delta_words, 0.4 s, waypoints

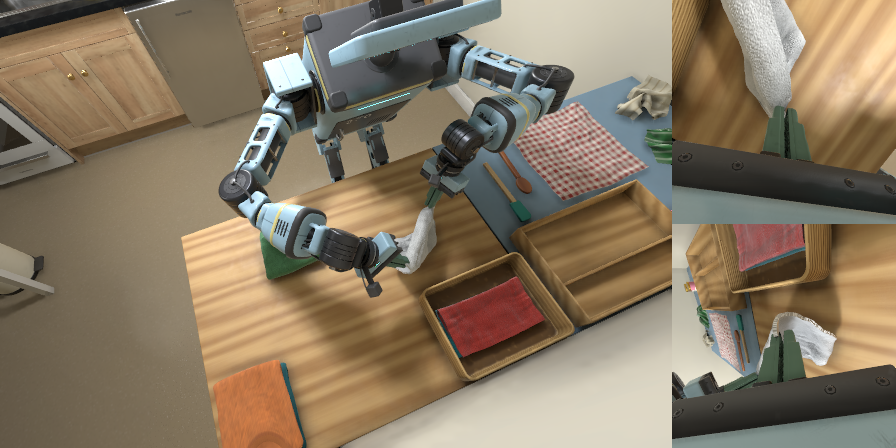R 127 741 285, 72 68 11, -61 70 -36, 2. L 227 767 471, -18 96 -22, -62 6 78, 2. Base. Camera 1704, -4 88 47, 100 5 0

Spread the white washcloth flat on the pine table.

R right 4 up 30 near 5 tipnear 1 cw 8 tipleft 1 close 2 L right 40 up 38 near 30 tipnear 5 cw 10 tipright 2 close 2 B500500500
